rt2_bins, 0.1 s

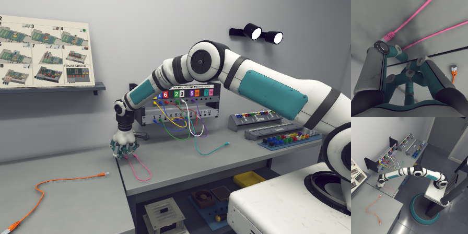R 731 338 898, 24 3 -97, -13 99 0, 22, tips 0 -19 132, -14 5 115, 12 16 133, -12 16 133, 20 7 90. Base. Camera -78 449 1308, 87 -40 -27, -41 -91 2

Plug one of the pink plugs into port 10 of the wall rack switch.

0 129 127 123 128 129 128 220 128 128 128 128 128 128 128 128 128 128 128 128 128 128 128 128 128 128
